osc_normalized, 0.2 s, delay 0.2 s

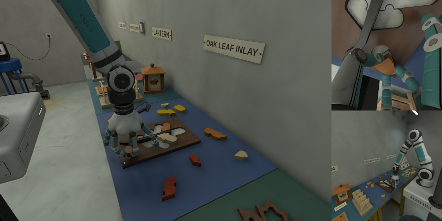R 402 11 40, 1 1 -100, -45 -89 -1, 27, tips 0 -21 146, 89 -29 145, 13 17 146, -13 17 146, -89 -29 146. Base. Camera 330 -461 439, 35 80 -48, 92 -40 -1

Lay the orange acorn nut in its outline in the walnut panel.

[0.002, -0.001, -0.027, 0.000, 0.000, 0.000, 0.84, 0.000, 0.000, 0.000, 0.000, 0.000, 0.000, 0.000, 0.000, 0.000, 0.000, 0.000, 0.000, 0.000, 0.000, 0.000, 0.000, 0.000, 0.000]
